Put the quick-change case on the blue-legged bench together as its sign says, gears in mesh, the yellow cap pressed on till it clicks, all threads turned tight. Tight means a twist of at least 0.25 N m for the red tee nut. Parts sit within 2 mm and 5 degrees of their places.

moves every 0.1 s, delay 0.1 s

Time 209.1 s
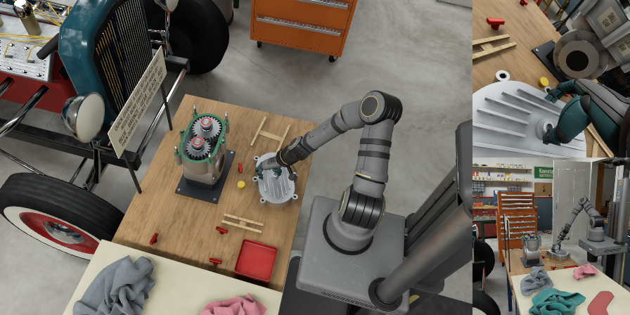C555 R534804442510600498404510526046t495509602i523565605m509571605e601691424

Rt521555467i495477490m498468486
R501506499t509525482i497488495m500481494
Rt501479509i501515507m499509507
Rt501485508i502510507m500505507
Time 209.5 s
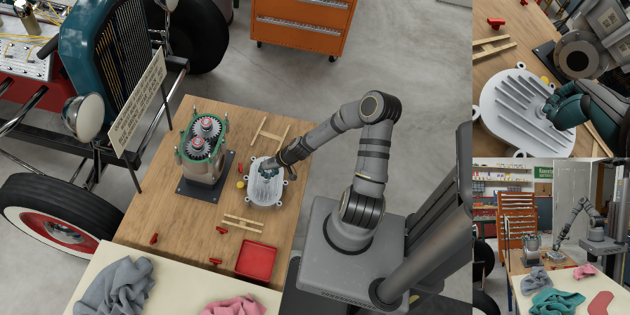C555 R534804441510599498404511526000t511543597i518539598m505547599e601690424

Rt501488507i502508506m501504505
R501500499
Rt500502501i500496500m500496500
Rt501505500i500494500m500495500
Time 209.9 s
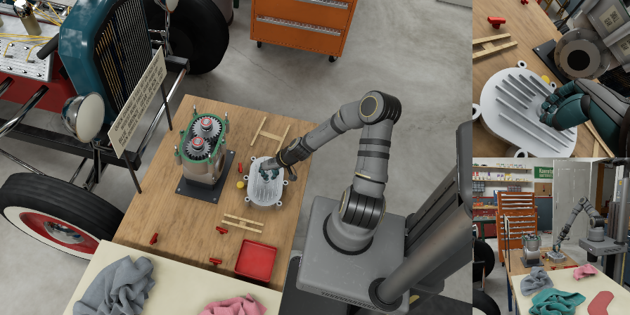C555 R534805441511599498404511526008t512530604i520549606m506552605e601691424

Rt500497500i500501500m500501500
R502496499t500490500i500511500m500508500
R502492499t500483500i500517499m500514500
Rt500481500i500520500m500517500
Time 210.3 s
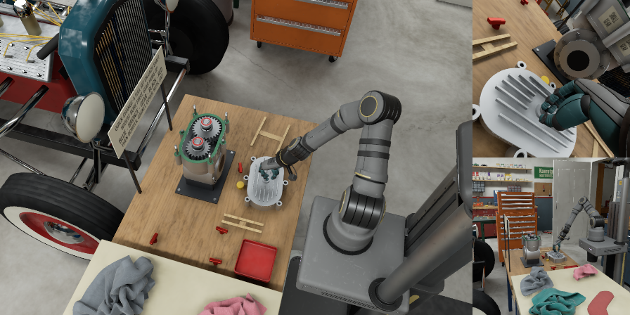C555 R534804441511599498404511526013t512527605i520551606m506554605e601690424

Rt500480500i500520500m500518500
Rt500484500i499516500m500515500
R502500499
hold
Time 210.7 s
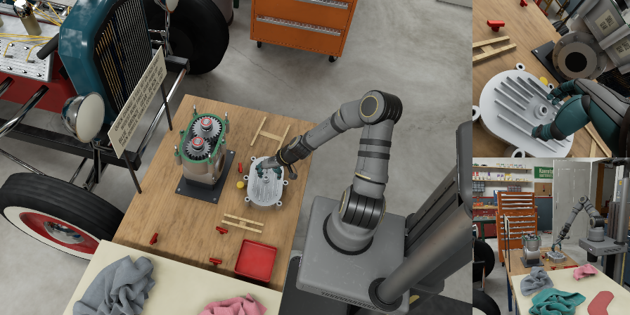C555 R534802441511599498404511526055t512506605i520574606m506573605e600688422

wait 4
R501501499
R501500500
hold
R501500500
